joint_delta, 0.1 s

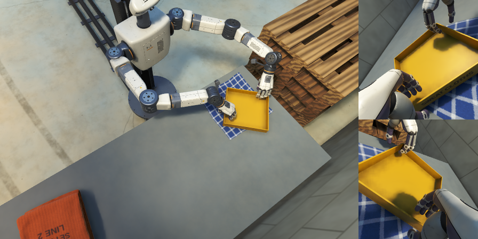R joints 92 10 -91 68 77 -56 24, 670 67 848, 0 0 -100, 79 61 0, 39, tips 15 20 124, 21 74 125, 4 74 125, -12 75 122, -28 77 110. L joints 85 40 -74 47 106 -71 -50, 711 326 847, 0 0 -100, -61 79 0, 40, tips 15 -20 125, 21 -74 126, 4 -74 125, -12 -75 122, -28 -77 109. Torso joints 530. Base. Camera 881 -526 2006, -28 29 -91, 68 73 2

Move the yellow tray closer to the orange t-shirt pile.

R487501494502488512505501t500500500i500500500m500500500r500500500l500501500 L494506480508514524493501t500500500i500500500m500500500r500500500l500500500 B500500500
